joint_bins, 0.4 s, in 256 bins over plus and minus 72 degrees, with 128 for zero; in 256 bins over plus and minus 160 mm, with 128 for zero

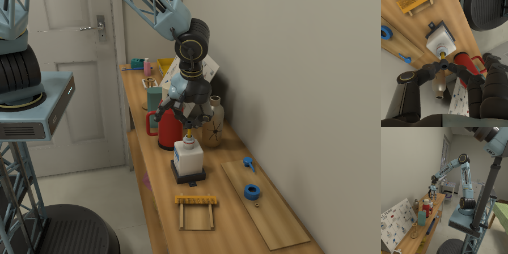R joints 55 25 44 118 -4 44 -161, 591 -101 211, 3 25 -97, -88 47 9, 15, tips 0 -21 174, 30 96 176, 0 17 177, -30 94 176. Torso joints 496. Base. Camera 500 -932 714, 10 84 -53, 100 -9 4

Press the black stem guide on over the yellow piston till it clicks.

130 131 132 129 123 126 132 0 128 128 128 128 128 128 128 128 128 128 128 128 127 128 128 128
